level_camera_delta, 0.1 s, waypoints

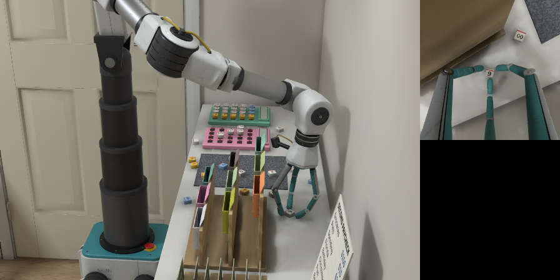R 207 837 1402, -14 99 4, 90 11 43, 34, tips 0 -24 200, 20 12 199, -20 12 200. Base. Camera 853, 0 41 91, 100 0 0

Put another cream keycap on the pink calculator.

R500502500500499501498t500502500i498499500m502499500 B500500500
